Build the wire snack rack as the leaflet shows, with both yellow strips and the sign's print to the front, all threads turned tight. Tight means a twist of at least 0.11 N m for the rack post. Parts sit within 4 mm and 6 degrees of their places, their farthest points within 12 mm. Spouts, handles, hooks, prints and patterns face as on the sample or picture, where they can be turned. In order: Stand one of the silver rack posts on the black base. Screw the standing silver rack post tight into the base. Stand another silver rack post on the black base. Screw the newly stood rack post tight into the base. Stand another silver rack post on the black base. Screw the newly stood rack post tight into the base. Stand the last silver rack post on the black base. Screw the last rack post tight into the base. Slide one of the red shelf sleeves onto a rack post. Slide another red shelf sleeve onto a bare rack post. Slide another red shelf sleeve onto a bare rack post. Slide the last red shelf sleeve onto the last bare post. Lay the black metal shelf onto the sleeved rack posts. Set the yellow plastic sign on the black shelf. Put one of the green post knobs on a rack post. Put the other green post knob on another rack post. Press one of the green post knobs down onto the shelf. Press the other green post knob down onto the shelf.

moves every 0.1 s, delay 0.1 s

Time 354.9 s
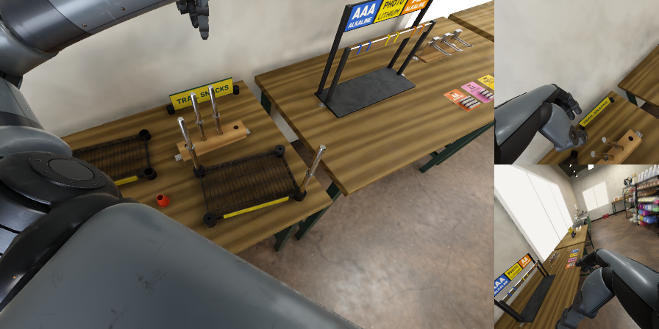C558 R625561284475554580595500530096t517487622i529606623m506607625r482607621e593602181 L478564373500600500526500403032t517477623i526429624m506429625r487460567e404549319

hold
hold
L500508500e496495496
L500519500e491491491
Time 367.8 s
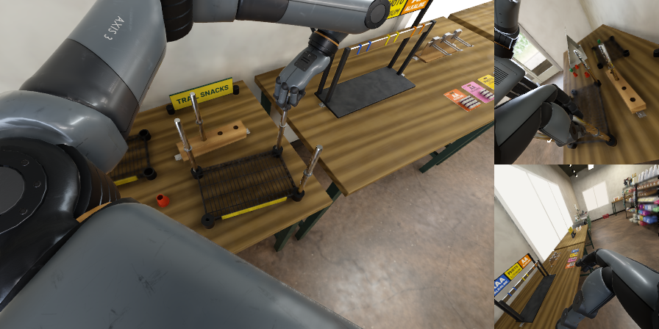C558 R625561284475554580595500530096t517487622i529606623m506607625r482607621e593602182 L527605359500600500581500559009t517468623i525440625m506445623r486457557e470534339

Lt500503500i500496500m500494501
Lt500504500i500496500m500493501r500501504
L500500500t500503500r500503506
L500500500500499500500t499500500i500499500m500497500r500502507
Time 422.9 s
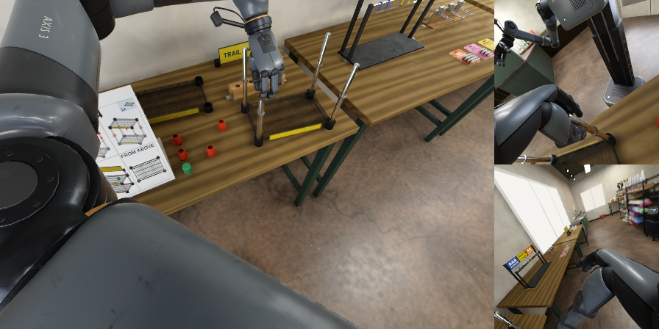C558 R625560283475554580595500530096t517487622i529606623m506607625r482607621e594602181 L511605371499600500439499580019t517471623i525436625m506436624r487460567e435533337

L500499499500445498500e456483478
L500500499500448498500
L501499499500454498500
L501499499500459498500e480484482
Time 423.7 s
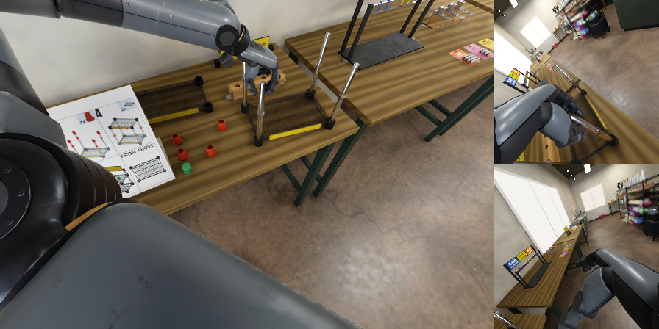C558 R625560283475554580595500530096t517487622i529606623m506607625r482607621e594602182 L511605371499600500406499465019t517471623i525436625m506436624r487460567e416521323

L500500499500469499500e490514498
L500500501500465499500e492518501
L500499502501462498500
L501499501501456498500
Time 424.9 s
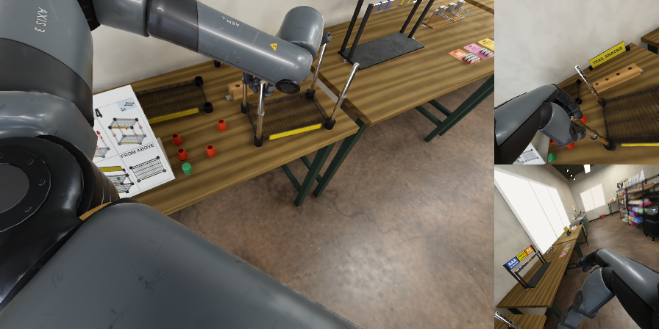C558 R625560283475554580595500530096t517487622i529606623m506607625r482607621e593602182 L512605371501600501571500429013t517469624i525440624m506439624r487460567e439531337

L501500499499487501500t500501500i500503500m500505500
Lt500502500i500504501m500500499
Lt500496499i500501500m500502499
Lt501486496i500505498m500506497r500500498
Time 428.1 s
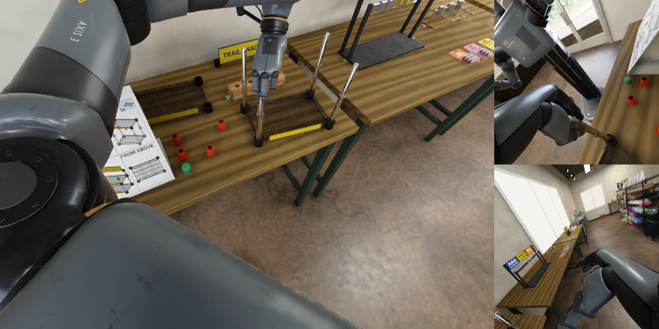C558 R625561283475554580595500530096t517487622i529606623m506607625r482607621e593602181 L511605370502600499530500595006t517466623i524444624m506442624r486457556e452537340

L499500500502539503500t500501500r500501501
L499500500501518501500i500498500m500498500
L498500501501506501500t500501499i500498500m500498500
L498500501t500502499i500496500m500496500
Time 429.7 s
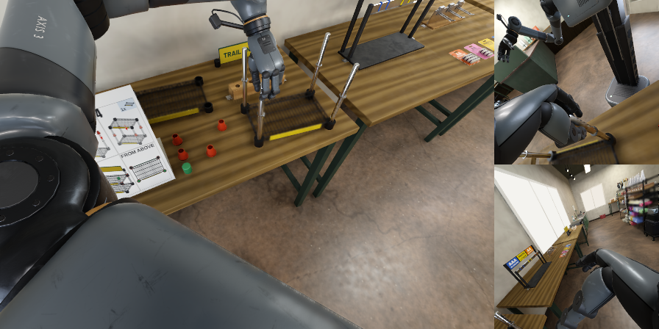C558 R625560283475554580595500530096t517487622i529606623m506607625r482607621e594602182 L511605370499600500442499582019t517471624i525436624m506436624r487460566e439535338

L500499500500445498500e458482477
L500499499500450498500
L501499499501456498500
L501500499501460498500e482484483
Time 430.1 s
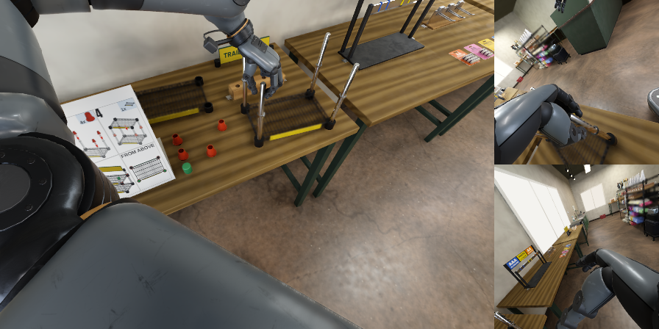C558 R625560284475554580595500530096t517487622i529606623m506607625r482607621e594602182 L511605371499600500401499511019t517471624i525436624m506436624r487460566e419527328

L502499499500465498500
L502499499500468498500
L501500499500470499500
L501500498500470499500e490506495
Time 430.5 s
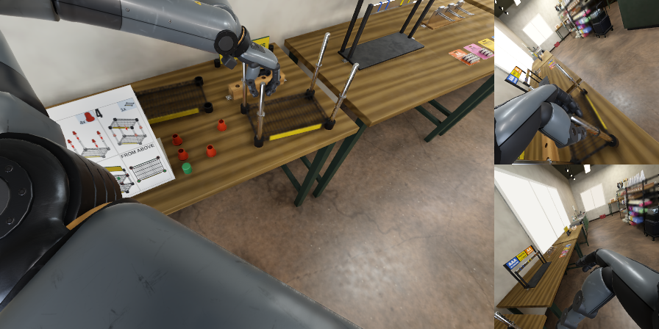C558 R625561283475554580595500530096t517487622i529606623m506607625r482607621e593602182 L511605370499600499407499462019t517471624i525436624m506436624r487460566e415522323

L501500499500467499500e491515499
L500500500501464499500e494519502
L500499501501459499500
L501499501501453498500
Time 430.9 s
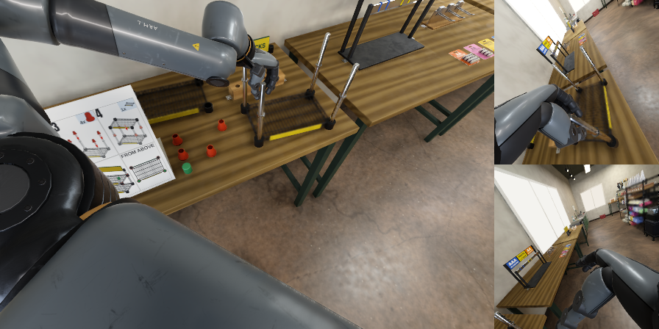C558 R625560283475554580595500530096t517487622i529606623m506607625r482607621e594602182 L512605370499600499433499425019t517471624i525436624m506436624r487460566e413527323

L503499501500448498500
L503499501500446498500
L502500501500445499500e542502524
L501500501499445499500
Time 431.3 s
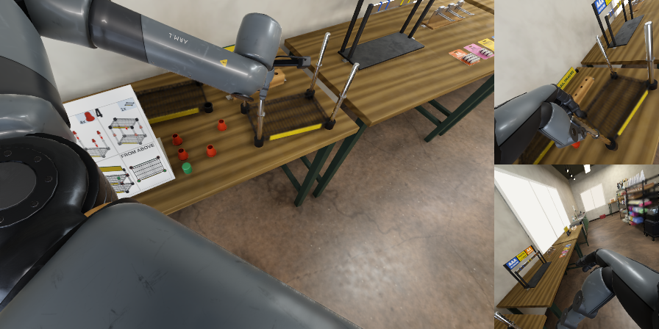C558 R625560283475554580595500530096t517487622i529606623m506607625r482607621e594602182 L512605370501600500504500400019t517471624i525436624m506436624r487460566e422531330

L501500501499445500500t500496500i500503500m500504500e550498518
L500500500499445500500t500495500
L501499499499454500500t500495500i500503500m500504500
L500500499499474500500t500501500i500504500m500504500
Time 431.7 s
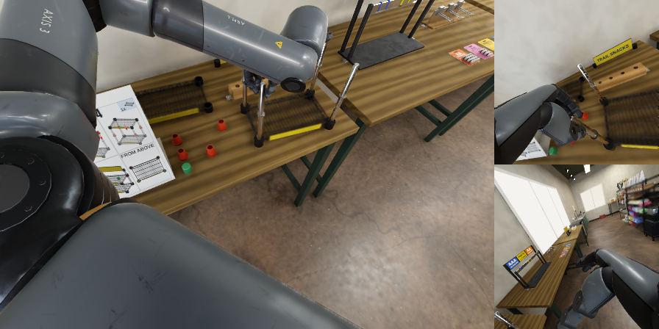C558 R625561283475554580595500530096t517487622i529606623m506607625r482607621e593602182 L512605371501600500579500439012t517467624i525439624m506439624r487460566e444532339

Lt500502500m500499500
Li500504500
L500500499i500504500m500499500
Li500502500
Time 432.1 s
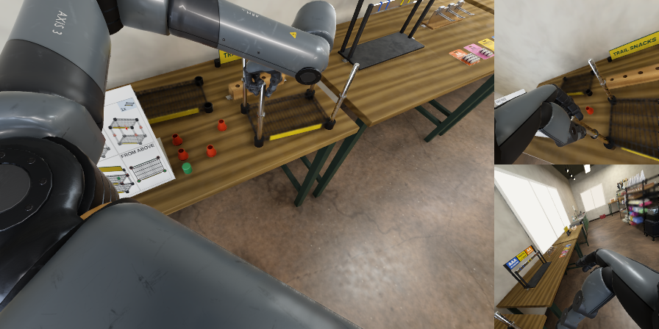C558 R625560283475554580595500530096t517487622i529606623m506607625r482607621e594602182 L512605371501600500583500445013t517469624i524442624m506439624r487460566e446533339

Lt501492498i500502499m500503499
L502501499t501487496i500504498m500506498r500500497
Lm500505498
Lt501489497i499507498m500505498r500500497
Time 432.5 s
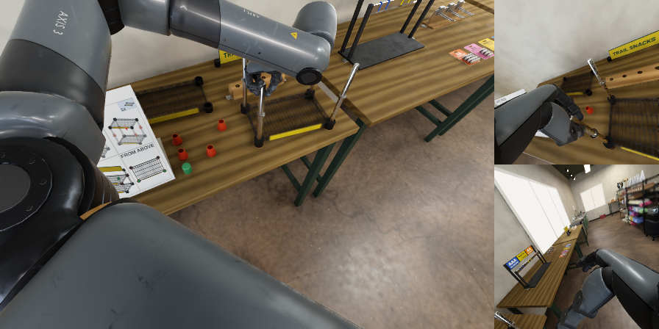C558 R625560283475554580595500530096t517487622i529606623m506607625r482607621e594602182 L512605370500600500583500444008t517465623i524442624m506440624r487460565e446533339

Lt501487496i499508497m500507497r500500497
Lt502486495i499509497r500500497
Lt502485495m500508497r500500497
Li499509497r500500497
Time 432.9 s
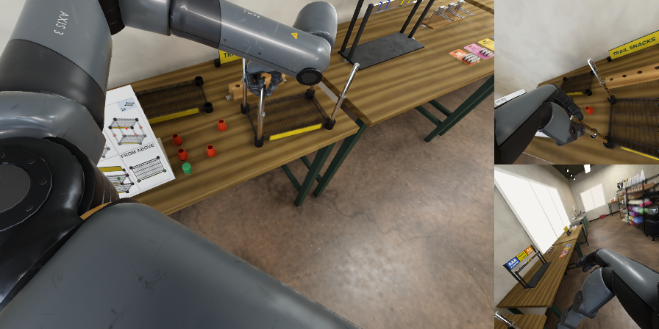C558 R625560283475554580595500530096t517487622i529606623m506607625r482607621e594602182 L513605370500600500583500444007t517465623i524443624m506440624r487460561e447533339

L500500500500501500500
L500500499500518501500r500499498e489494497
L500500499500539501500
L500499499501551501500t502483494i499510496m500509496r500499499
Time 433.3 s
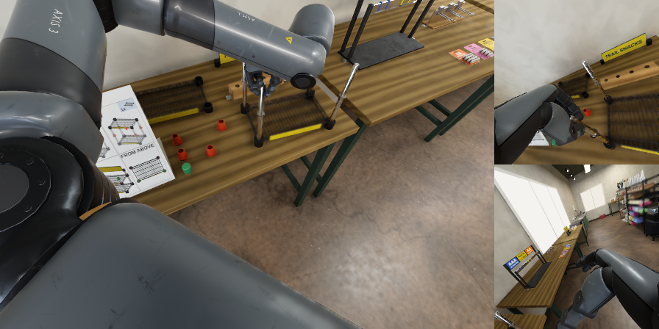C558 R625561283475554580595500530096t517487622i529606623m506607625r482607621e593602182 L512605370500600500565500424007t517465623i524443624m506440624r487459558e441531338

L500499498501554501500t502480492i499511495m500510495r500499499e455496485
L499500498500555501500t503478491i499512495m500511495r500499499
L499500499500555501500r500499499
L498500499500555501500e460496475
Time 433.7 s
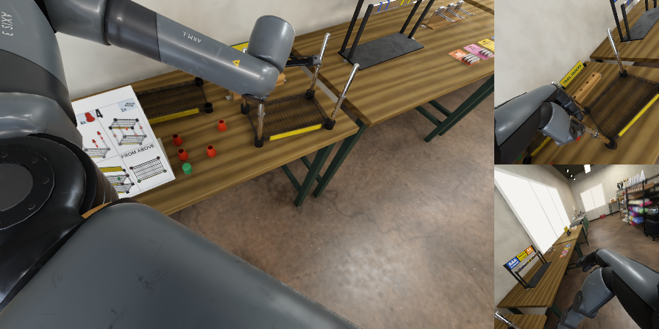C558 R625561283475554580595500530096t517487622i529606623m506607625r482607621e593602181 L513606370500600499489499401006t517464623i524443624m506441624r486458557e422530330

L498500499500554501500
L498500499500548500500
L498500500500541500500e490491489
L498500500500538500500
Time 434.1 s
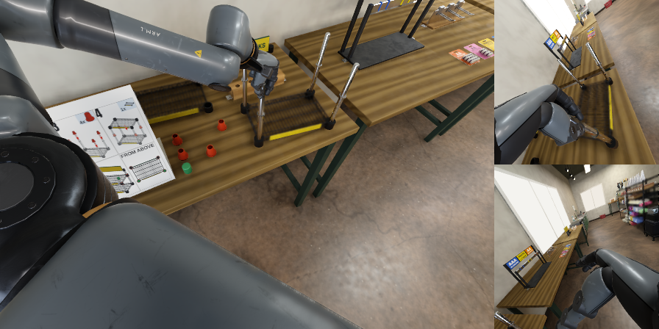C558 R625560283475554580595500530096t517487622i529606623m506607625r482607621e594602181 L512605369499600500425499433006t517464622i524443624m506441624r486457556e412527323

L498500500500535500500
L498500501500532501500
L499500501500532501500
L498500501500534501500
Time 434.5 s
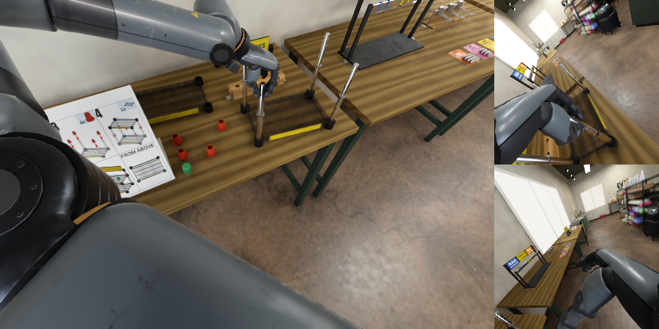C558 R625560283475554580595500530096t517487622i529606623m506607625r482607621e593602182 L511605369500600500403500477006t517464622i524443624m506441624r486457556e414525324

L498500501500536502500e516504513
L498500501500538502500t502479492m500512494
L498500501500544501500
L498501501500551501500
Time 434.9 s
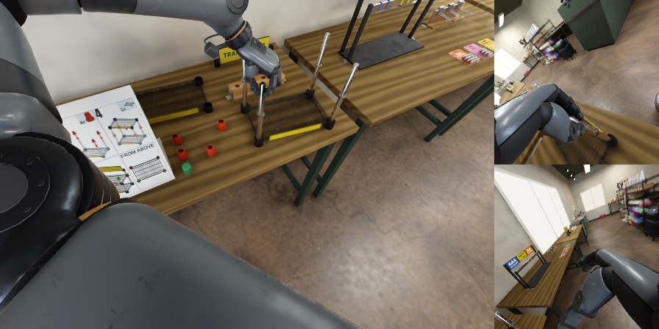C558 R625560283475554580595500530096t517487622i529606623m506607625r482607621e593602182 L511605370500600500406500535006t517464623i524443624m506441624r486457556e422529330

L498501501500554502500e541515523
L499501501500555502500
L499500501500555502500
L499500500500554502500e546509512
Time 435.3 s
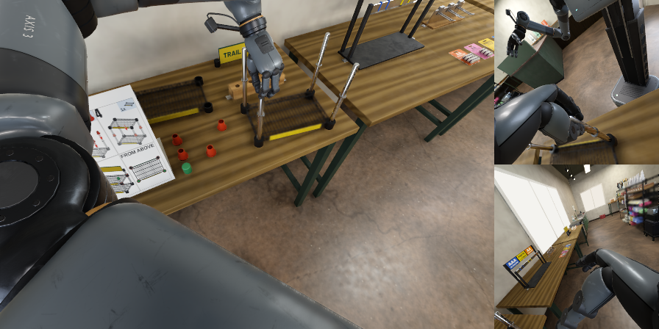C558 R625560283475554580595500530096t517487622i529606623m506607625r482607621e593602181 L511605370501600500461501592006t517464623i524444624m506441624r486457556e440535338

L500501500501554502500
L500500500502555502500t503480492i499510496m500511495
L500500500501555502500t501491497i500504498m500505498e531502502
L501500500501553502500t499500500i500499500m500499500
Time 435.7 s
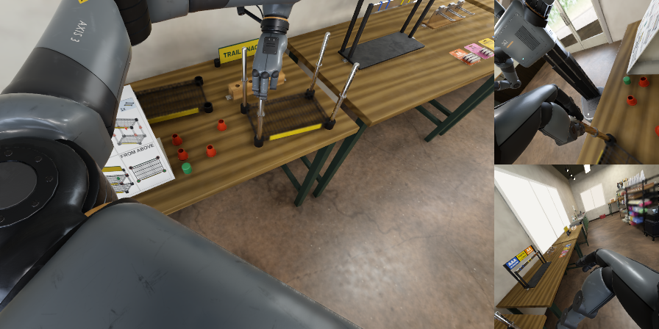C558 R625560283475554580595500530096t517487622i529606623m506607625r482607621e593602181 L511605371501600499540500592006t518465623i524444624m506442624r486457556e456538340

L500500500501539502500t498501500m500498500
L500500500501519501500t498501500i500499500m500497500
L500500500t498501499i500498500m500497500
Lt499502499i500496500m500496500
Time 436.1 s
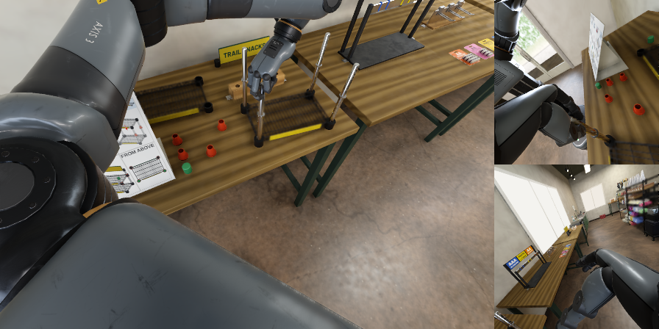C558 R625560283475554580595500530096t517487622i529606623m506607625r482607621e594602182 L511605371500600499569500572011t517468623i524442624m506439624r486457556e459538341

L500500500501500500500i500497500m500498500
Lt499502500
Lt500501500i500498500r500501502
Lt500501501i500497501m500500501r500501505
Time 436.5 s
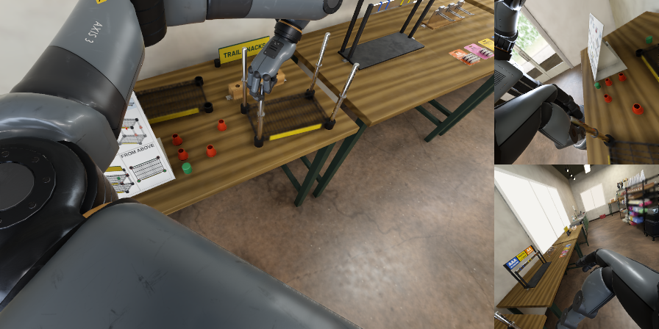C558 R625560283475554580595500530096t517487622i529606623m506607625r482607621e593602182 L511605371500600500570500572016t516470623i525439624m506437624r486458557e459538341

Lm500499501r500501505
L499499501r500501506
Li500499500r500501505
Lr500501504
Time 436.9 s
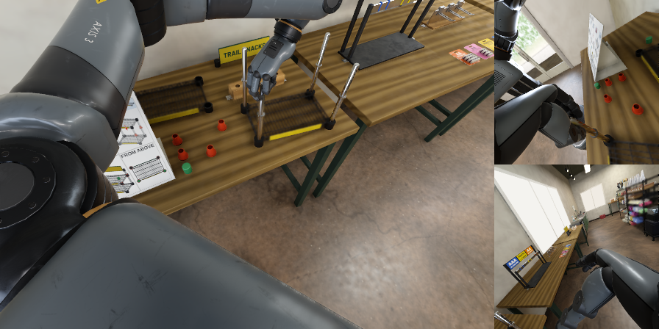C558 R625560283475554580595500530096t517487622i529606623m506607625r482607621e593602182 L511605371500600500570500572019t516471624i525436625m506436625r487459564e459538341

hold
Lr500500501
L500500499500496500500
L500500499500482500500e498499500
L499500499500469500500
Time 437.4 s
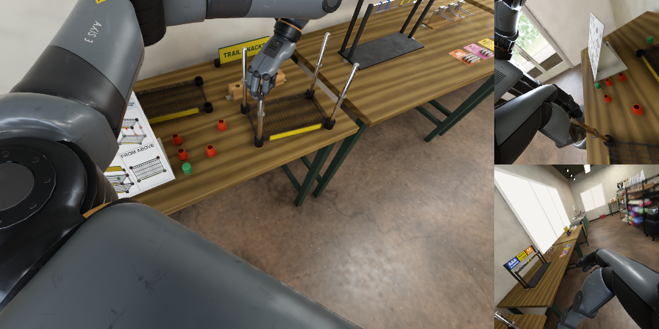C558 R625560283475554580595500530096t517487622i529606623m506607625r482607621e593602182 L511605371500600500565500576019t516471624i525436625m506436625r487460566e458538341

L499500499500464499500
L499501499500463499500t500496500i500504500m500504500e483498499
L499500500500462499500t500495500i499506500m500505500
L499500500499467499500t500495500m500505500
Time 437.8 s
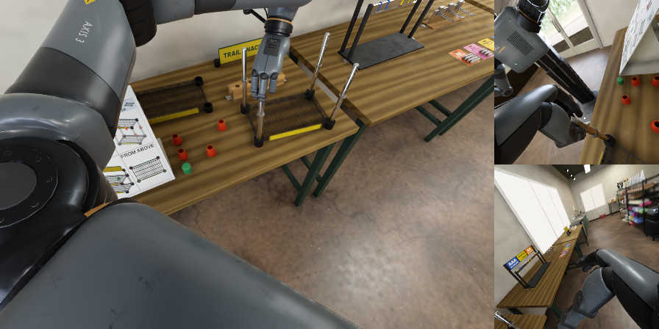C558 R625561283475554580595500530096t517487622i529606623m506607625r482607621e593602181 L511605370499600501524499597017t516470624i525436625m506436625r487460566e454538340

L499500500499481499500t500495500i499506500m500505500
Lt501500500i499506500m500500499
L500500500i499506499m500500499
Lt501493498i500503499m500505498
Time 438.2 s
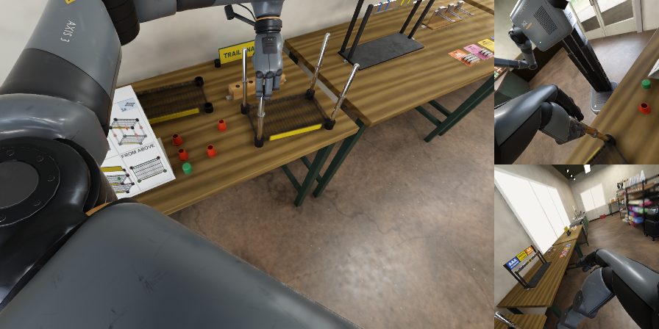C558 R625561283475554580595500530096t517487622i529606623m506607625r482607621e593602182 L511605371500600500493500600009t516467624i524444625m506439626r487460566e448537340

L500500500500505500500t501486496i500504498m500508498r500500498
L500500501500519500500t501482494i500506497m500509497r500500497e515498501
L500500501500532501500
L501500501501537501500t501485495m500509496r500500497
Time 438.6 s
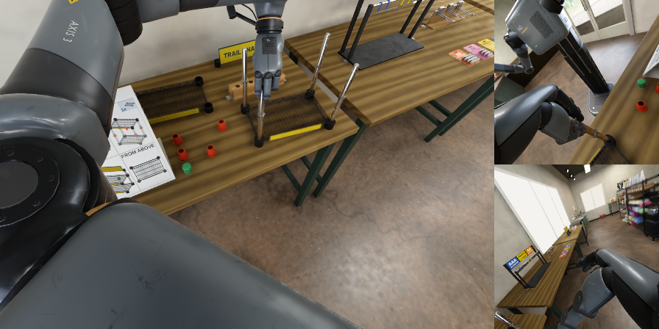C558 R625560283475554580595500530096t517487622i529606623m506607625r482607621e594602181 L511605371500600500512500599005t518465623i524446624m506440625r487460564e454537340

L501499501501537501500t500485495i500506498r500500497
L500499500501537501500t498483494i499508497m500510496
L500499501500533501500t497482493i499510496r500500497e511498500
L500499500500519501500t497481492m500511495
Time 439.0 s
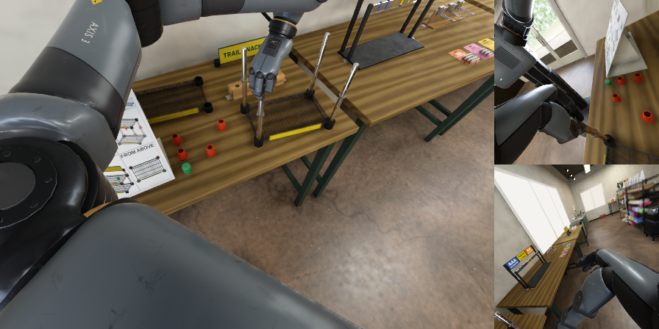C558 R625560283475554580595500530096t517487622i529606623m506607625r482607621e594602182 L511605371500600500562500579004t520464623i524446624m506441625r487460561e459538341

Lr500499497
Lt496481493
L500499500
Lr500499499
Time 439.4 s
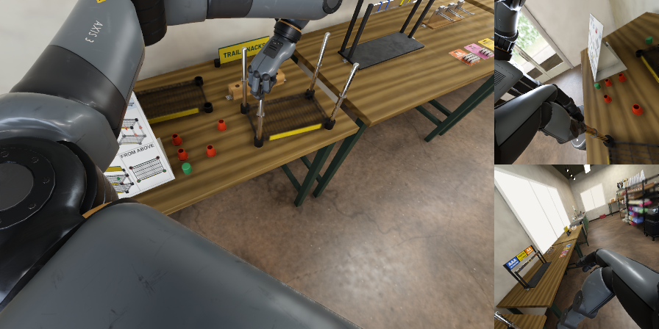C558 R625560283475554580595500530096t517487622i529606623m506607625r482607621e593602181 L511605371500600500569500572003t520463623i524446624m506441625r487459558e459537340

hold
Lt495481492r500499499
hold
L500499499
hold
Lt494481492
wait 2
Lt495488495i500505498m500507497
Lt499497499i500501499m500502499
Lt500501500i500499500m500499500
Lt500501500i500499500m500499500
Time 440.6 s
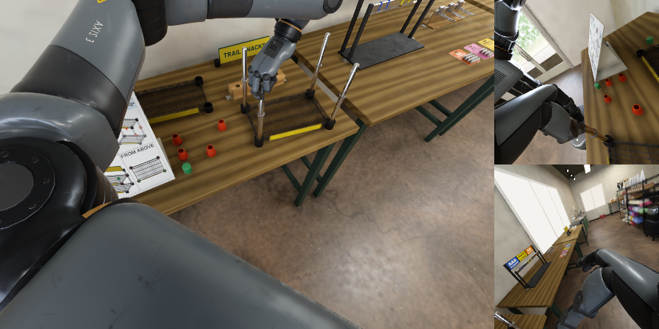C558 R625560283475554580595500530096t517487622i529606623m506607625r482607621e594602181 L511605371500600500569500572005t520464623i524445624m506440625r486457556e459537340

Lt499502500i500498500m500498500
Lt499502500i500497500m500498500
Lt499505499i501492500m500495499r500501502
Lt497506500i501492501m500496500r500501505
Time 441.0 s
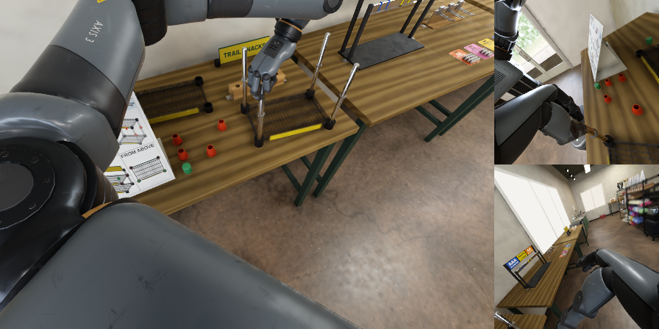C558 R625560283475554580595500530096t517487622i529606623m506607625r482607621e594602182 L511605371500600500569500572011t520467624i524442624m506438625r486458556e459537341

Lt497504500m500498500r500500506
Lt498501500r500501506
L500500500500496500500m500501500r500501505
L501500499500482499500r500501504
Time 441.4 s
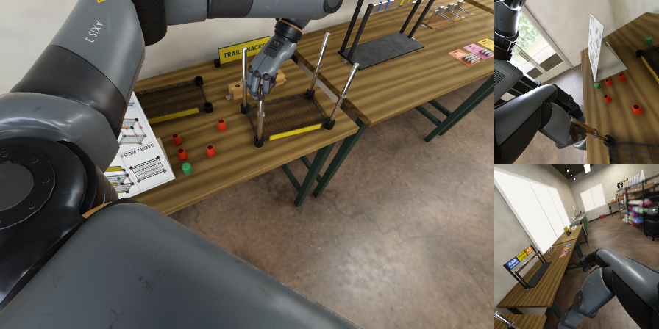C558 R625560283475554580595500530096t517487622i529606623m506607625r482607621e593602182 L512605371500600500568500573020t517471623i525435625m506435625r487459564e459537341

L501500499500469499500
L500500500500464499500e491499501
L499500500500463499500t500497501i500505500m500504500
L499499500500463499500t500496501i499506500m500506500
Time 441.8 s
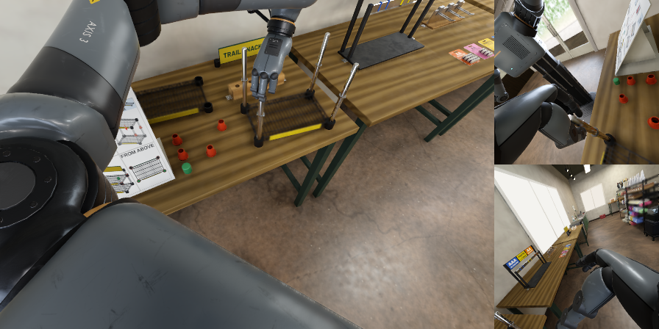C558 R625560283475554580595500530096t517487622i529606623m506607625r482607621e593602181 L512605371500600501524499597018t517470623i525436625m506436625r487459567e454537340

L499499500499467499500t500496500i499506500m500506500
L499500500499481499500t500494500i499507500m500506500e488498499
Lt500494499i500502499m500501499
Lt500497499i500503499m500503499
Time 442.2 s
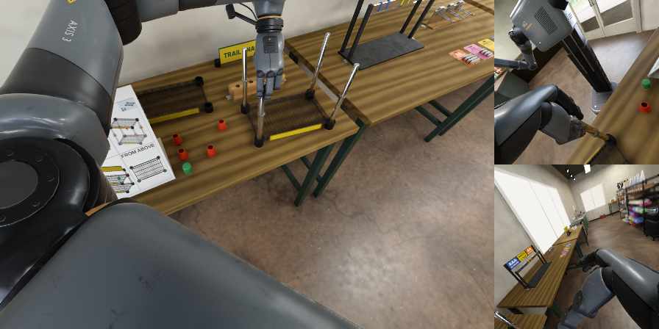C558 R625560283475554580595500530096t517487622i529606623m506607625r482607621e594602182 L512605371500600500493500600009t517467624i524442626m506441626r487459567e449537340

Lt501488496i499507497m500507496r500500498
Lt502481493i499512496m500511495r500500497
Lt503477491i499513495m500513494
L500499500500511500500r500500497
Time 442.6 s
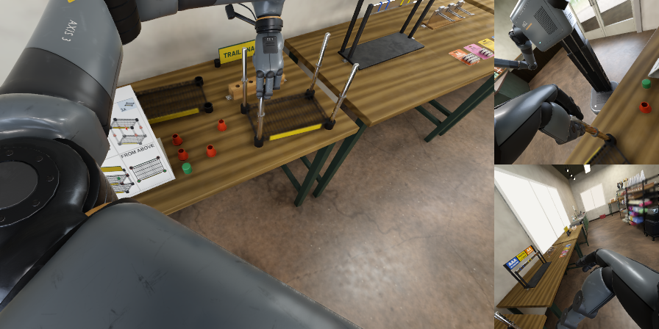C558 R625561283475554580595500530096t517487622i529606623m506607625r482607621e593602182 L512605371500600500493500600007t517465623i524442625m506442625r487459564e449537340

L501499500501526501500i499513495r500500497
L501499500501535501500r500500497e522500502
L501499500500537501500t500478491r500500497
L500499501500538501500
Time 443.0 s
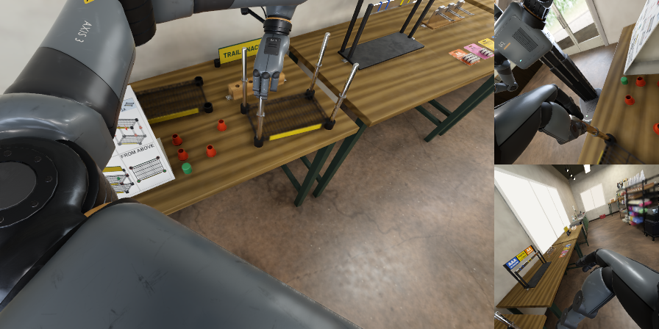C558 R625561283475554580595500530096t517487622i529606623m506607625r482607621e593602181 L512605371500600500532500595006t521465623i524442625m506444624r487459561e454538341

L500499501501537501500t497478491i499515494m500509495r500499497
L500499500501526501500e506495499
L501499500501512501500t493480492i499517494m500507496r500499498
hold
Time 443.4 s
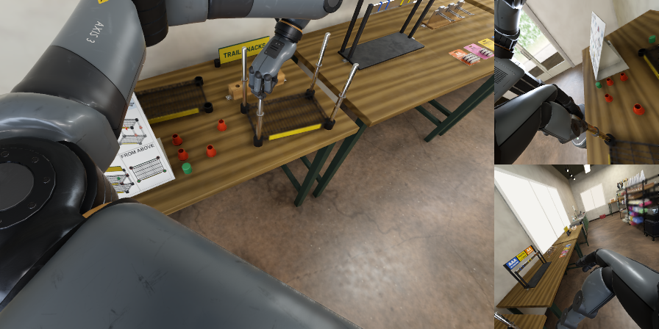C558 R625561283475554580595500530096t517487622i529606623m506607625r482607621e593602181 L512605371500600500570500572003t525462623i525440625m506446624r487458557e460537340

Lt490481492r500499499
L500499500500500500500t494483493i499516494m500506497
Lt495492498i499507498m500503499
Lt500501500i500499500m500499500r500501501
